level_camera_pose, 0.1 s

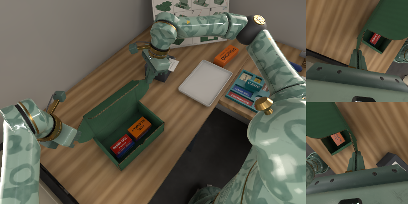R -29 540 476, -27 96 -10, -45 -3 89, 2. L -256 540 247, 9 96 26, 90 3 -43, 2. Base. Camera 724, -2 82 57, 100 2 0
R493635369473596490455497589002 L436635312509596526590503457002 B500500500

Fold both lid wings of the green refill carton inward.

R494635366470595495476497597000 L439635311505596527598501478000
